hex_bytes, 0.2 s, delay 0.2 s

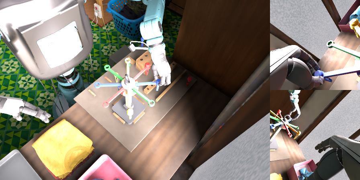R -327 638 285, 34 94 -4, 93 -34 -11, 96, tips 15 -12 123, 21 106 124, 4 106 125. L 114 726 495, 1 100 0, -54 1 84, 15, tips 16 -29 124, 21 -59 125, 4 -58 125. Base. Camera 991, 1 85 53, 100 -2 0

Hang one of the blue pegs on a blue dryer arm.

800800800800800800000800800800800800800800800800800800800800800800DAE7FD8D08348037758277FF7C080E800800800
